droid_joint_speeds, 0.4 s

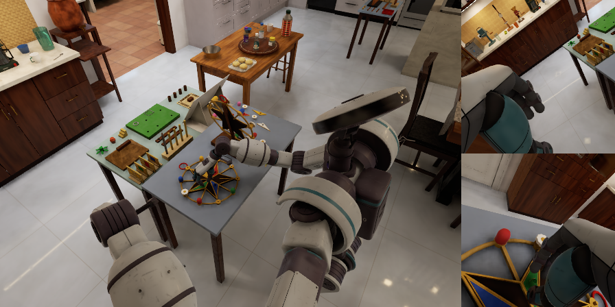R joints 41 18 -35 93 47 -71 -26, 681 19 861, 4 3 -100, 48 88 4, 21, tips 21 37 153, 33 79 154, 9 79 154. L joints 77 108 -46 118 96 -66 15, 464 583 1334, 4 0 -100, -100 0 -4, 50, tips 21 -23 153, 34 -93 155, 9 -93 155. Torso joints 548. Base. Camera -61 690 2085, 44 -54 -71, -79 -62 -2

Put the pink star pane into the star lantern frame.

[-0.35, 0.34, 0.19, 0.59, 0.05, -0.02, 0.19, 0.80, 0.000, 0.000, 0.000, 0.000, 0.000, 0.000, 0.000, 0.000, 0.000, 0.00, 0.00, -0.01, -0.01, 0.00, 0.01, -0.01, 0.58, 0.000, 0.000, 0.000, 0.000, 0.000, 0.000, 0.000, 0.000, 0.000, 0.000, 0.000, 0.000, 0.000]
